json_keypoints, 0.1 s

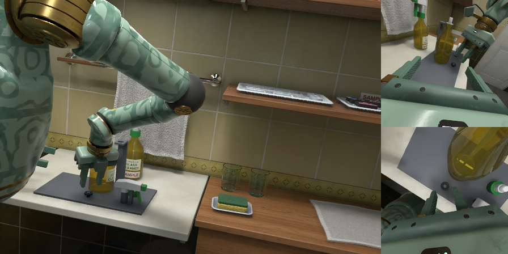R 375 -48 916, 18 30 -94, 87 -49 1, 37. L 357 109 956, 56 -80 -19, -82 -58 1, 110. Base. Camera -447 -712 1369, 89 40 -24, 43 -89 13
{"right": {"points": [353.3, -83.6, 1028.5, 349.7, -33.8, 915.7, 399.9, -61.8, 916.3]}, "left": {"points": [289.0, 205.3, 979.0, 303.5, 71.3, 957.0, 409.8, 146.2, 955.9]}, "base": [0.0, 0.0, 0.000]}

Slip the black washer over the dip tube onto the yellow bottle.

{"right": {"points": [354.5, -83.0, 1022.2, 350.9, -33.2, 909.3, 401.0, -61.3, 910.0]}, "left": {"points": [289.2, 205.2, 979.1, 303.6, 71.3, 957.0, 410.0, 146.1, 956.1]}, "base": [0.1, 0.1, 0.000]}
